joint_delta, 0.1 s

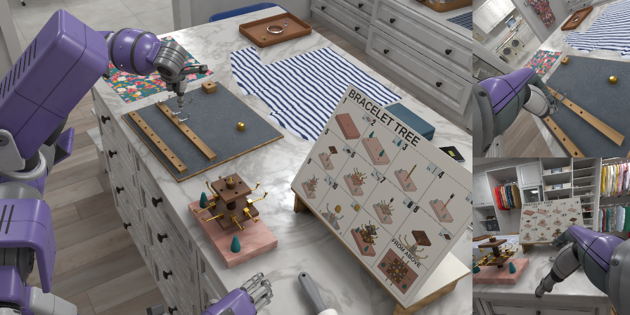R joints 19 65 9 120 -77 34 -172, 474 -220 1041, 20 74 -64, 91 11 41, 96, tips 15 -12 123, 21 106 124, 4 106 125, -13 107 122. L joints 147 77 -112 116 67 -115 118, 414 440 1066, 0 1 -100, -2 -100 -1, 0, tips 15 -35 124, 16 -57 125, 6 -44 64, -10 -43 56. Torso joints 429. Base. Camera 388 -826 1904, 11 76 -64, 99 -15 0

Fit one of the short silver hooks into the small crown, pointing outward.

R499500501500500500500500t500500500i500500500m500500500r500500500 L525433509530553510489499t501488496i502511496m500500500r500501501 B500500500
